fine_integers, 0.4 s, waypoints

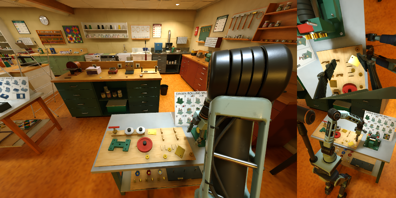R 447 -106 130, 4 11 -99, -97 -24 -6, 80. Base. Camera 9 143 678, 84 8 -54, 9 -100 0
44736,-10581,12964,-23913,18601,616,8010,0,0,0

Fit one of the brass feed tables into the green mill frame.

41383,-7005,8589,-18150,23790,1034,8011,-18,-1,0
